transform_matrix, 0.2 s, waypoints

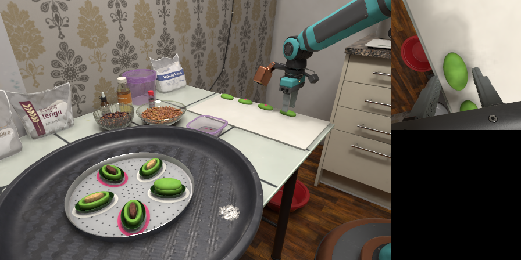R 510 -338 42, 0 0 -100, 25 97 0, 49. Camera 343 678 449, 45 -76 -46, -87 -50 -2
matrix: -0.968 0.252 0.002 0.510 0.252 0.968 0.000 -0.338 -0.002 0.000 -1.000 0.042; gripper: 0.049

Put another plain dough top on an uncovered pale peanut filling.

matrix: -0.968 0.252 0.003 0.510 0.252 0.968 -0.001 -0.338 -0.003 0.000 -1.000 0.027
